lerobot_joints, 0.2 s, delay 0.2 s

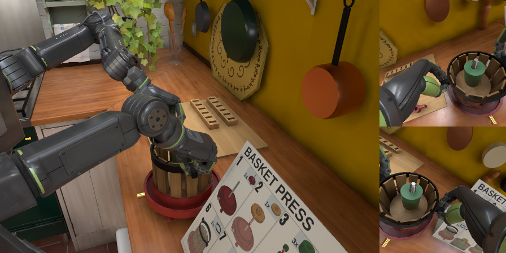R joints 97 18 -89 70 -93 56 -151, 616 13 1085, -7 17 -98, 88 47 2, 9, tips 15 34 124, 23 58 125, 5 57 125, -10 43 56, -22 42 51. L joints 117 49 -113 117 62 -67 110, 530 180 1083, 19 -29 -94, -88 -47 -3, 9, tips 15 -36 124, 24 -59 126, 6 -60 125, -10 -43 56, -22 -42 51. Torso joints 452. Base. Camera 681 -494 1502, -12 85 -51, 99 14 -1
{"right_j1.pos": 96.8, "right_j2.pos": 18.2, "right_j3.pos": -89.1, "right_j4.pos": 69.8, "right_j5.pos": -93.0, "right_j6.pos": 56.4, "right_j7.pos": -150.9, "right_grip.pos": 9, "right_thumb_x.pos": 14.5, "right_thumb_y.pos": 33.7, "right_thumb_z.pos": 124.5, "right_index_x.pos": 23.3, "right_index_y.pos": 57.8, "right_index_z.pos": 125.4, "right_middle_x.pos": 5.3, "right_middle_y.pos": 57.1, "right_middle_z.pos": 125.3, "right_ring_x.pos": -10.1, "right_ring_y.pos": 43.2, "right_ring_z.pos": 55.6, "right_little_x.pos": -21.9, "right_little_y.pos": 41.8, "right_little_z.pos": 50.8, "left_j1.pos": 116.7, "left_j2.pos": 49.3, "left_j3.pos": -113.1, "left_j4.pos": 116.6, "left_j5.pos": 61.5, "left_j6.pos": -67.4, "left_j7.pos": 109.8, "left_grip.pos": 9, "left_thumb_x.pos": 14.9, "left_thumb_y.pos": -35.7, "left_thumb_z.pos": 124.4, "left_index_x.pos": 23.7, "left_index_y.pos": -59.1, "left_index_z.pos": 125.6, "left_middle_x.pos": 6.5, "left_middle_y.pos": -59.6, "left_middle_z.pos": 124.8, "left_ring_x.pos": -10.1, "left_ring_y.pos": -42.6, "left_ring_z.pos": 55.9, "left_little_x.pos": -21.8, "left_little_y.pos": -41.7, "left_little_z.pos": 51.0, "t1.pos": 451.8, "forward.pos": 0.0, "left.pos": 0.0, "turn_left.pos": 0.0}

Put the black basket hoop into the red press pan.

{"right_j1.pos": 96.5, "right_j2.pos": 18.3, "right_j3.pos": -89.2, "right_j4.pos": 69.9, "right_j5.pos": -93.2, "right_j6.pos": 56.1, "right_j7.pos": -150.9, "right_grip.pos": 7, "right_thumb_x.pos": 14.5, "right_thumb_y.pos": 33.1, "right_thumb_z.pos": 124.5, "right_index_x.pos": 23.4, "right_index_y.pos": 58.3, "right_index_z.pos": 125.4, "right_middle_x.pos": 5.4, "right_middle_y.pos": 57.7, "right_middle_z.pos": 125.3, "right_ring_x.pos": -10.2, "right_ring_y.pos": 43.5, "right_ring_z.pos": 55.4, "right_little_x.pos": -21.4, "right_little_y.pos": 41.3, "right_little_z.pos": 51.5, "left_j1.pos": 116.3, "left_j2.pos": 49.2, "left_j3.pos": -113.2, "left_j4.pos": 116.7, "left_j5.pos": 61.0, "left_j6.pos": -67.3, "left_j7.pos": 110.1, "left_grip.pos": 7, "left_thumb_x.pos": 15.1, "left_thumb_y.pos": -35.0, "left_thumb_z.pos": 124.5, "left_index_x.pos": 23.7, "left_index_y.pos": -59.6, "left_index_z.pos": 125.6, "left_middle_x.pos": 6.4, "left_middle_y.pos": -60.1, "left_middle_z.pos": 124.8, "left_ring_x.pos": -10.7, "left_ring_y.pos": -42.2, "left_ring_z.pos": 56.3, "left_little_x.pos": -21.4, "left_little_y.pos": -41.7, "left_little_z.pos": 51.0, "t1.pos": 451.8, "forward.pos": 0.1, "left.pos": -0.1, "turn_left.pos": 0.0}
